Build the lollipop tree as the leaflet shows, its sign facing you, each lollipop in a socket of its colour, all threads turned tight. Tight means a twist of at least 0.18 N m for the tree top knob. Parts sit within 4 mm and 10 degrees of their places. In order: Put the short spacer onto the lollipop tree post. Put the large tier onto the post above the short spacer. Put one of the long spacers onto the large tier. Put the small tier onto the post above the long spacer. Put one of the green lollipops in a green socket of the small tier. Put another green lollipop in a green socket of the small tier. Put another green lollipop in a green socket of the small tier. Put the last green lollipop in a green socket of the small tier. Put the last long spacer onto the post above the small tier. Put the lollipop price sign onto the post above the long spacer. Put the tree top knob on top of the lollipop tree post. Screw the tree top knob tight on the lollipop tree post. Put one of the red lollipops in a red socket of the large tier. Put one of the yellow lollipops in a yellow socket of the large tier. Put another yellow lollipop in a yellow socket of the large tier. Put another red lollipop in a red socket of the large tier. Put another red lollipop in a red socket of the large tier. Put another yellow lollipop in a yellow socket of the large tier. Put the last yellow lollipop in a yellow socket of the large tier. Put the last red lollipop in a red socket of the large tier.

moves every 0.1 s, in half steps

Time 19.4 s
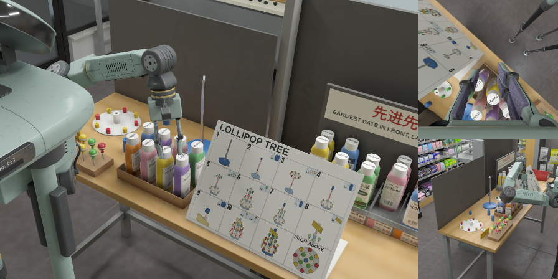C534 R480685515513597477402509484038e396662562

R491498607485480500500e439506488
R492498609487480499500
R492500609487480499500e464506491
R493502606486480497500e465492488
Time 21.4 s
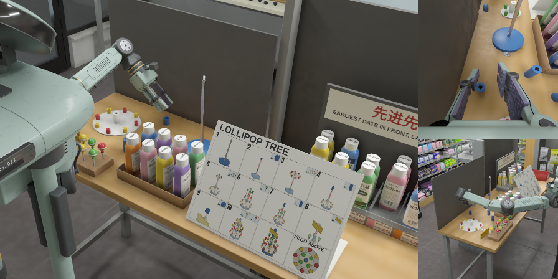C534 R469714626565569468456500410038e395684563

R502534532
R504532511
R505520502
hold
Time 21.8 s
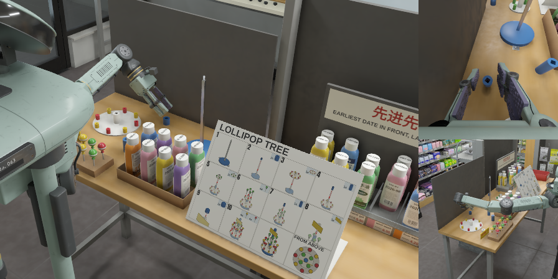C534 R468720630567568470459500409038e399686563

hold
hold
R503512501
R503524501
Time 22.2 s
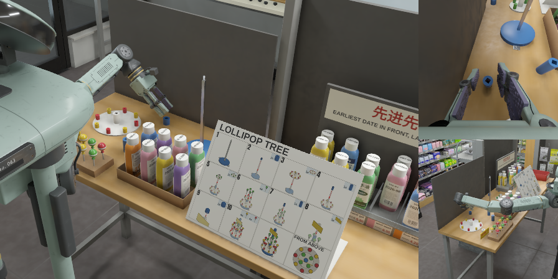C534 R469721630567568470459500409038e399686563

R502532499
R502534499
R500532500
R500528500500498500479
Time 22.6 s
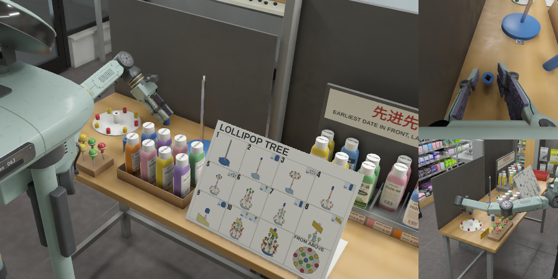C534 R469728630567568470459500409038e400689563

R500516500
R500504500500500500500
hold
hold
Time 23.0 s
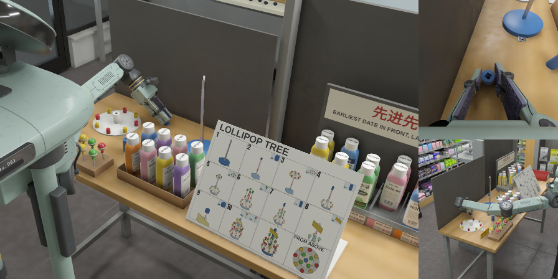C534 R469730630567568470459500409025e399691563

hold
hold
hold
hold
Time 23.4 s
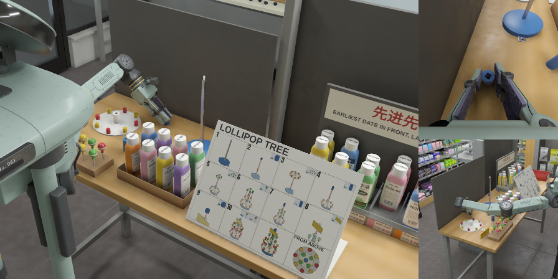C534 R469730630567568470459500409024e399691563

hold
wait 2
R499480498
R502454495
R511428485498498501500
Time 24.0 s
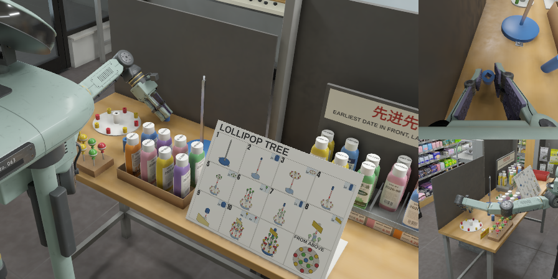C534 R469723630567568471460500408024e398689563

R519410473498496501500
R526400464500494500500
R527398461500492500500
R529400460498492501500
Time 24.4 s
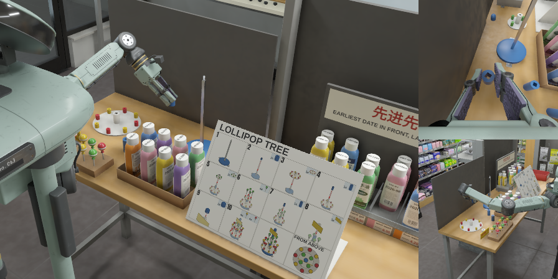C534 R475702622568569474465500406024e390682562

R531402459497492499500
R535404458497492499500e485452495
R537406457498490501500e492450497
R536408455500490500500e494454496
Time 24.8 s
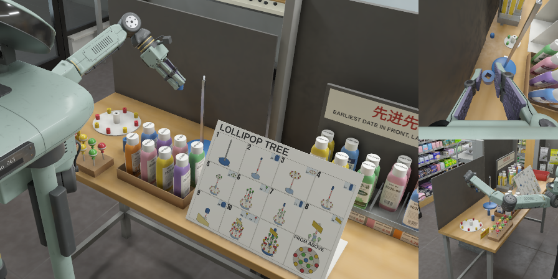C534 R483681612569569479472499404024e387672561

R538410455499492498500e498454494
R539408452499492498500e505450496
R541410451500492500500
R542412449500490500500
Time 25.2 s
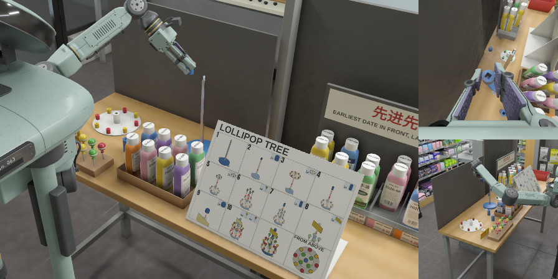C534 R492661602570569483478499402024e388661560

R541414447499488498500
R542424444501486497500
R543438442502482499500
R540466449502476499500
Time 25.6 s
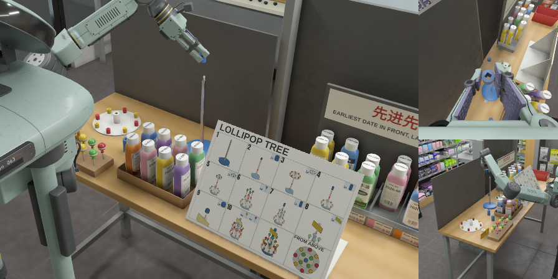C534 R501646589572569493491500400024e389650557

R531494459501476497500
R521518472501482497500
R512530487499490498500
R505522496499496498500
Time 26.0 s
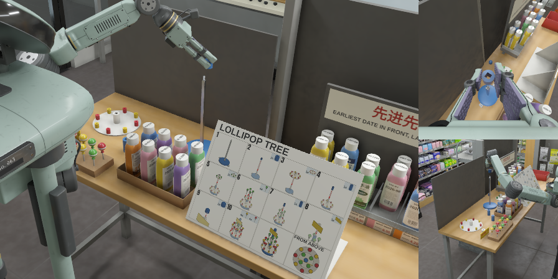C534 R505649584573568502503500400024e385647554

R500508500
hold
hold
R492514501500498500500
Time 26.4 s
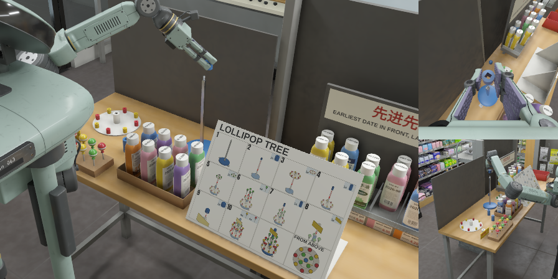C534 R505650584573568502503500400024e384647554

R483528500
R485532500500498500500
R489532500
R496534501
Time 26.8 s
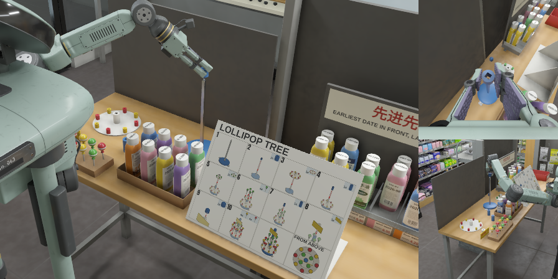C534 R502657584573568504505500400024e379651554

R498536501
R500540500
R500548500
R500564500
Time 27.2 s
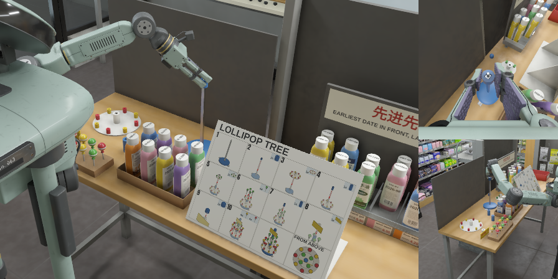C534 R502667584573568503504500400024e377655555

R500580500
R500586500
R500588500
R498586501
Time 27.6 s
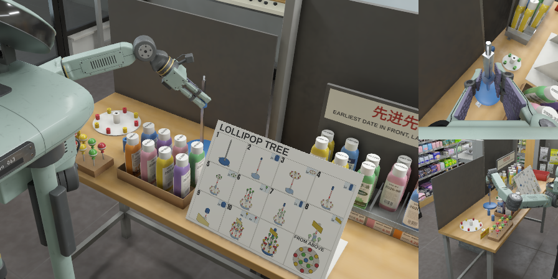C534 R502686584573568503504500400024e374664555

R500588500
R500586500
R499586498
R498586501
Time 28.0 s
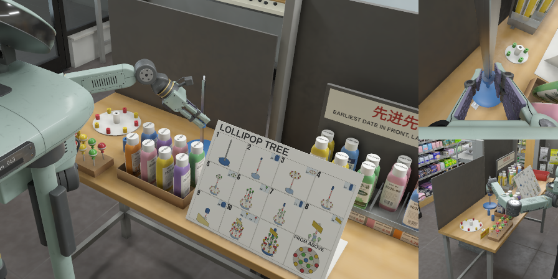C534 R502705584573568503504500400024e372673555

R498584501
R500582500
R500574500
R500554500
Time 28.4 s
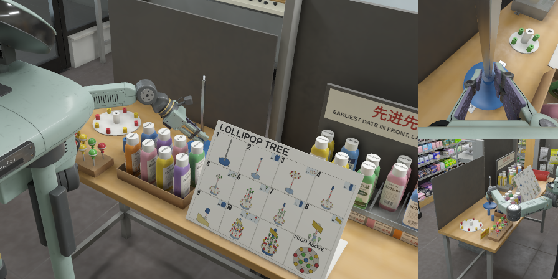C534 R502722584573568503504500400024e371682555

R500536500
R500516500
hold
hold
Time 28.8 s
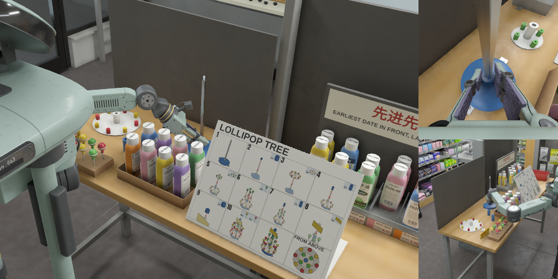C534 R502725584573568503504500400024e371685555

R500500500500500500511
hold
hold
hold
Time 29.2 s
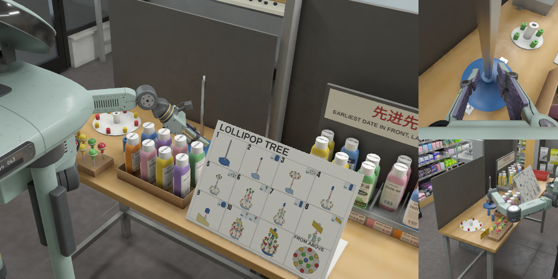C534 R502725584573568503504500400036e371685555

hold
hold
R493480499
R485458500
R477448501498500501503
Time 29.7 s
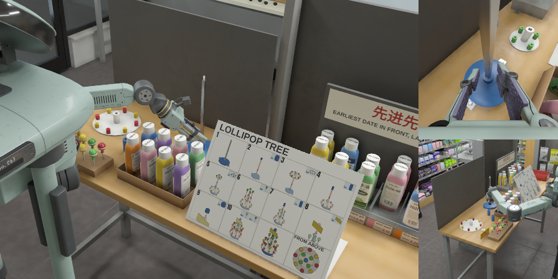C534 R500719584573568503505500400036e370682554

R467450505499502503500
R448452517499504503500
R427456527496504501500
R412468538
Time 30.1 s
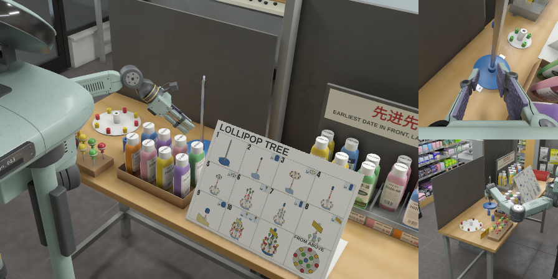C534 R487710589572569501502499400036e363679551

R404480545497500499500
R407490548499496498500
R404496556501494497500
R408504555501496497500
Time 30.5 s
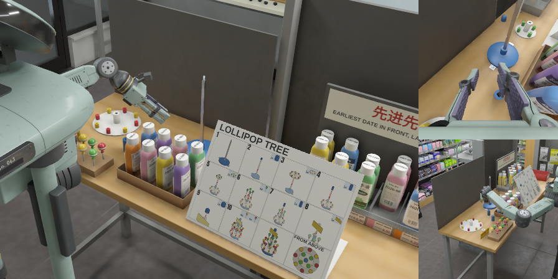C534 R466707600573568503505499400039e353683543

R410510556501496497500
R411514558501496497500
R412516559
R412518559502498499500
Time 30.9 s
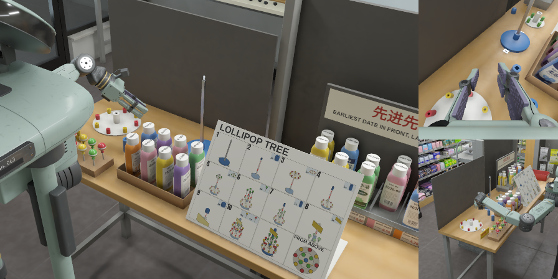C534 R446710612575566505507499400039e348688538

R414518559501498497500
R416514558501496497500
R416514558
R434512546502498499500
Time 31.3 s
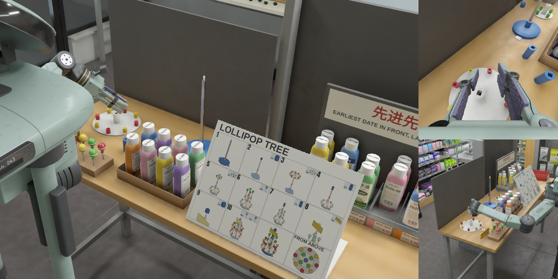C534 R427714625576565507509500400039e348691538

R457512532
R477520518500498500500
R492526507
R499518503
